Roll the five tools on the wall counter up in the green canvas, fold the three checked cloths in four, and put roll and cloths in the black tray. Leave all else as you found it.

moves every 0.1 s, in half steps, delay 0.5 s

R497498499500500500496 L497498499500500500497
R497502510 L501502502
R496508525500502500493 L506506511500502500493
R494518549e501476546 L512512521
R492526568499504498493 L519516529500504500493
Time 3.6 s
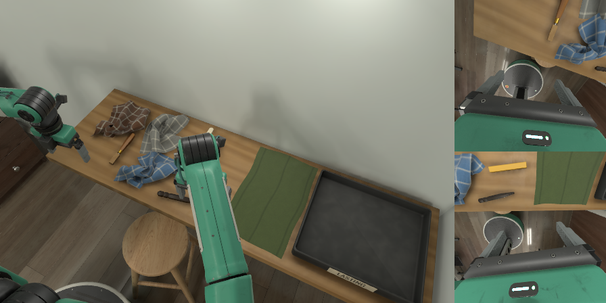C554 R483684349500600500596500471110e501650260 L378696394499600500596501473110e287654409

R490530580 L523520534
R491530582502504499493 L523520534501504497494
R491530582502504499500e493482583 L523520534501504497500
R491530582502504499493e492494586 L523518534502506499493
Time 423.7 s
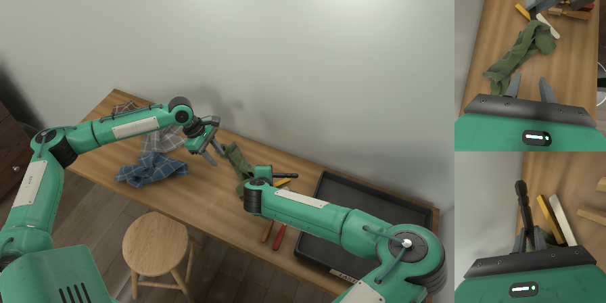C554 R533716390527564572505574433018e579637295 L493716403549584478455503411040e377677386

hold
L501500497501500502500
L513504495501500504500
L525510491504500505497
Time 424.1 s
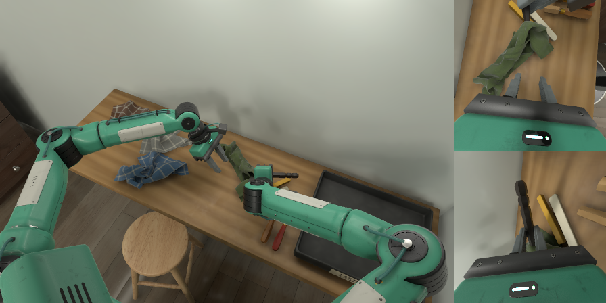C554 R533716390527564572505574433018e579637295 L495719399546586478454502411040e380677387

L537516489505500507500
L545520489505500509497
L543522489505500509500
L535522490505500509497
L521520493505500509500
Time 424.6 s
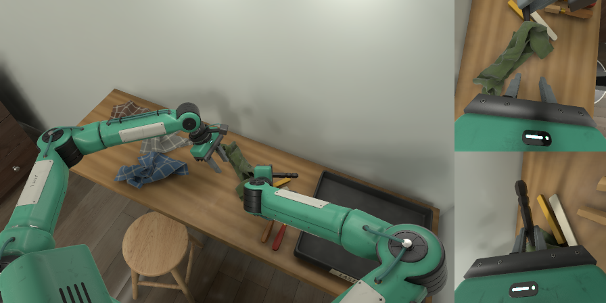C554 R533716390527564572505574433018e579637295 L496719399545587478454502411040e382677387

L513518493505500509500
L506518498
L501518497501500502500
L497514499
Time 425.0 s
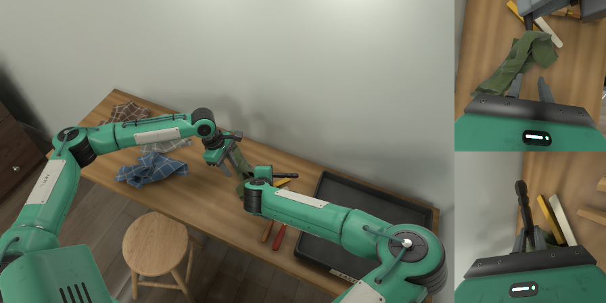C554 R533716390527564572505574433018e579637295 L505724397539590481454502411034e392677387

L497510499e502502499
L499506498
L499504498
hold
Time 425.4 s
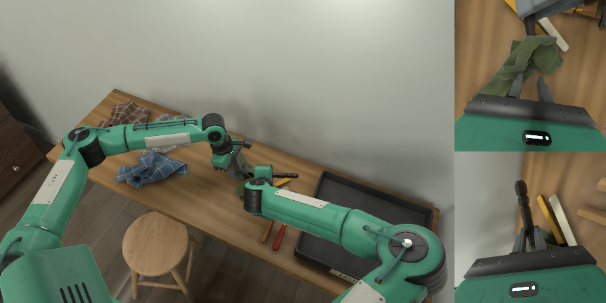C554 R533716390527564572505574433018e579637295 L508728396534593484454502411031e398677387

hold
hold
hold
L499498498500500500495
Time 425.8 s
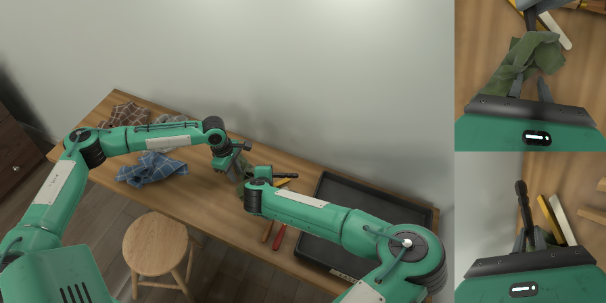C554 R533716390527564572505574433018e579637295 L508731396534593484454502411031e398678387

hold
hold
hold
L499498498500500500495
hold
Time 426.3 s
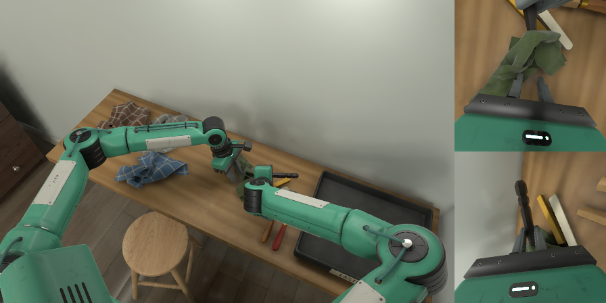C554 R533716390527564572505574433017e579637295 L508731396534593484454501411031e398678387

L499498498500500500494
hold
L499498498500500500495
hold
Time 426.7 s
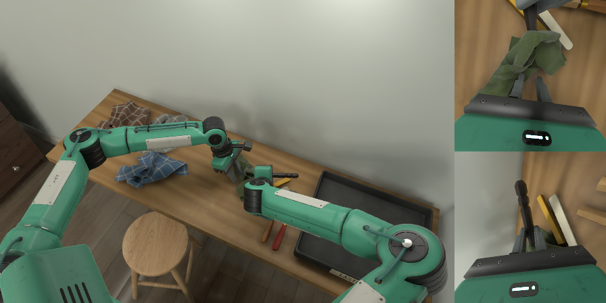C554 R533716390527564572505574433017e579637295 L508731396534593484454501411021e398678387

hold
hold
hold
hold
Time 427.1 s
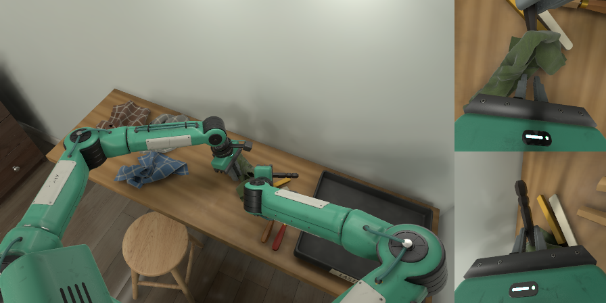C554 R533716390527564572505574433017e579637295 L508731396534593483454501411010e398678387

L499498498500500500503
hold
L499498498500500500496
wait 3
L499498498502500499495
hold
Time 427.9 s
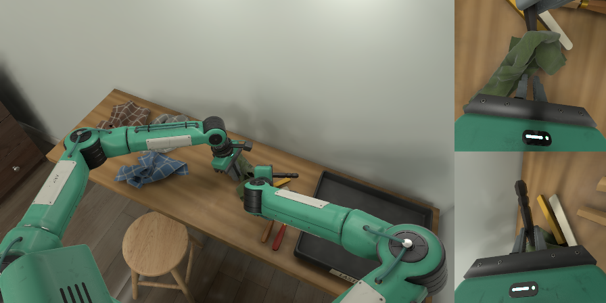C554 R533716390527564572505574433017e579637295 L508731396534593483453501411013e398678387

hold
hold
L499492498500500500509
L499486498500500500527
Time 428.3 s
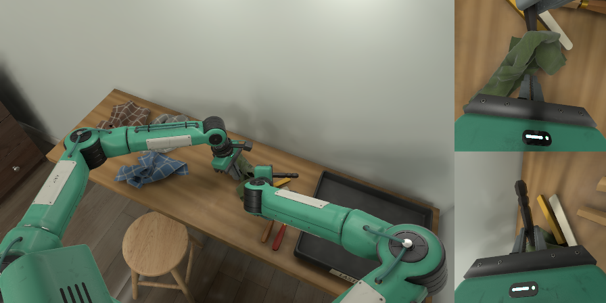C554 R533716390527564572505574433017e579637295 L508731396534593484453501411000e398678387

L505486496
L509490495500500500509
L506496494
L503500497
L501506497
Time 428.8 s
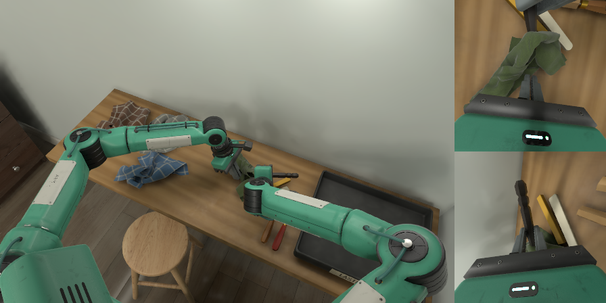C554 R533716390527564572505574433017e579637295 L508731396534593484454502411014e398678387

L501510497
L499512498
L499508498
hold
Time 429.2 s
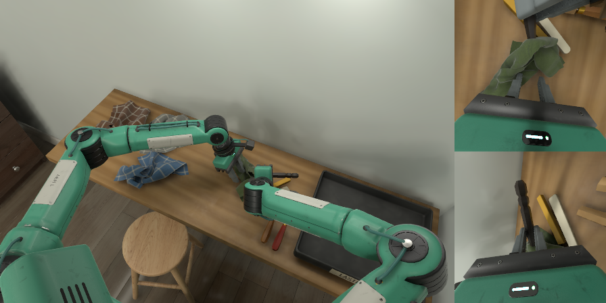C554 R533716390527564572505574433017e579637295 L510729396534593484454502411034e399678387

hold
L499500498500500500494
hold
hold
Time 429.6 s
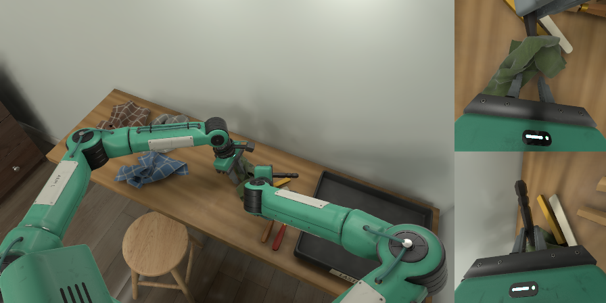C554 R533716390527564572505574433017e579637295 L510732396534593484454502411034e399679387

hold
L497500497500500500494
hold
hold
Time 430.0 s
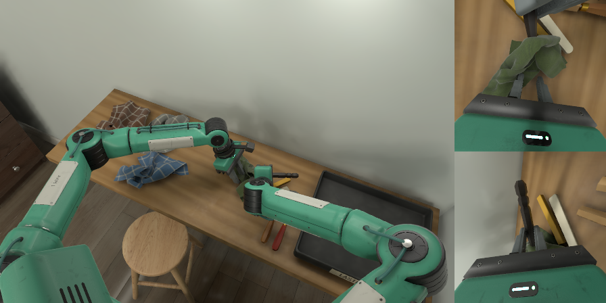C554 R533716390527564572505574433017e579637295 L510732396534593484454502411028e399679387

hold
L499500498500500500494
hold
hold
L499502496
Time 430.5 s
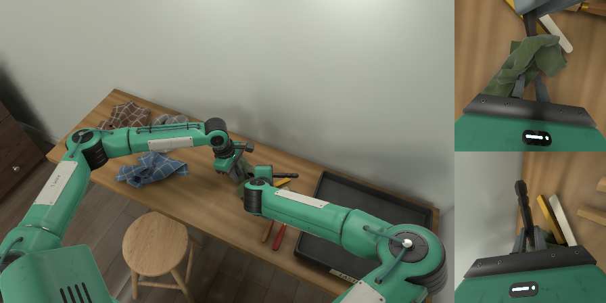C554 R533716390527564572505574433017e579637295 L510732396534593484454502411022e399679387

L499502496500500500494
hold
hold
hold
L499502496499500503497
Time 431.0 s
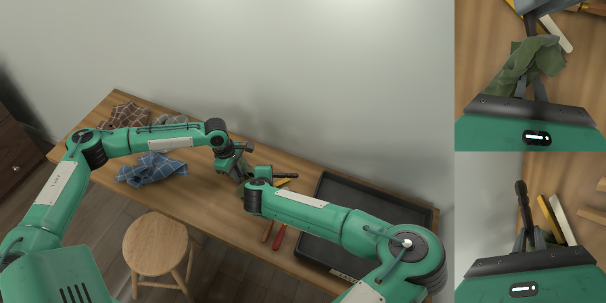C554 R533716390527564572505574433017e579637295 L510732396535592484454502411016e399679387

hold
L499502496500500500500
hold
L499502498500500500495
hold
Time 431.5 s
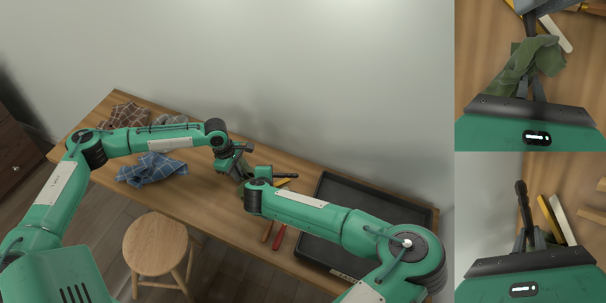C554 R533716390527564572505574433017e579637295 L510732396534593484454502411006e399679387

L499502498
hold
hold
hold
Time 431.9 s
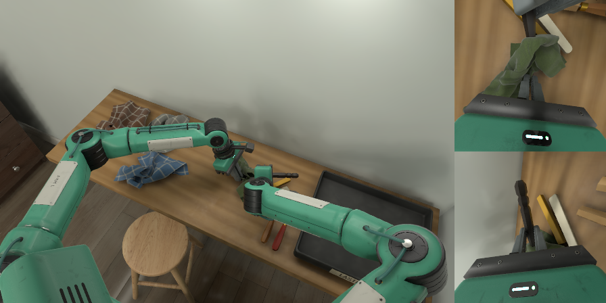C554 R533716390527564572505574433017e579637295 L510732395534593484454502411002e399679387

L495500498
L489498500
L484496502
L482492502
L482492502
L484492502
L487494500
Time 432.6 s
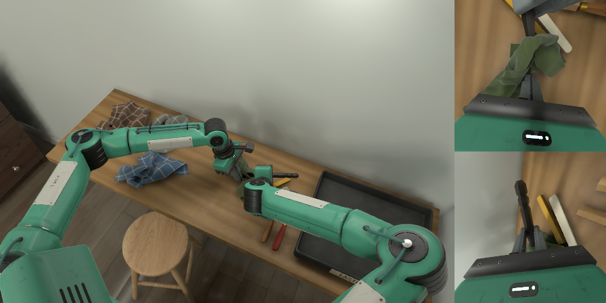C554 R533716390527564572505574433017e579637295 L509732395534593484454502411002e399679387

L492494501
hold
hold
hold
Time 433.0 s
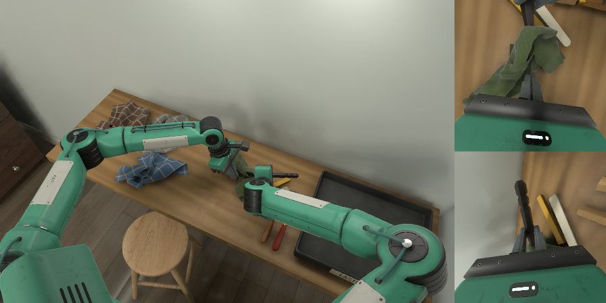C554 R533716390527564572505574433017e579637295 L506731396534593484454502411002e396679387

L497498497
L493498498
L489498500
L487498500e492492501
L487498500e492492501
L490498501e496502499
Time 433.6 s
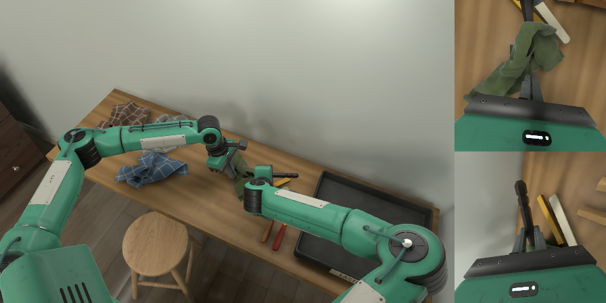C554 R533716390527564572505574433017e579637295 L505730397534593484454502411002e394678387

L492500501e497506499
L494498500
hold
hold
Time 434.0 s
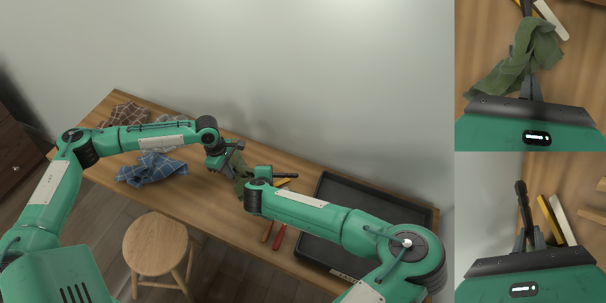C554 R533716390527564572505574433017e579637295 L503730397534593484454502411002e392678387

hold
L495498498
L493498498
L491498499
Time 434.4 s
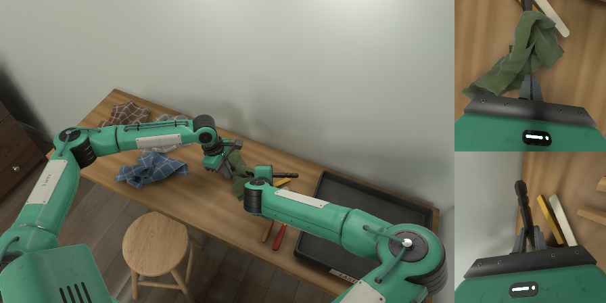C554 R533716390527564572505574433017e579637295 L501730397534593484454502411002e391678387

L489500500
L488500502
L490498501
L492498501
L494500500
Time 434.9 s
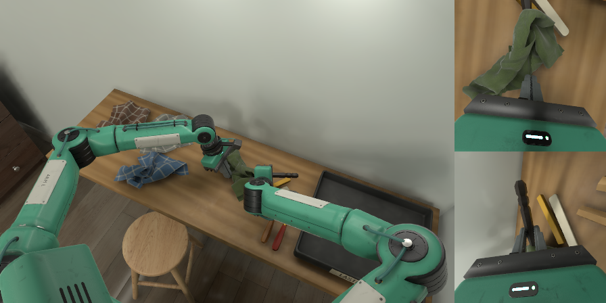C554 R533716390527564572505574433017e579637295 L500730397534593484454502411002e390678387

hold
L496500499
hold
hold
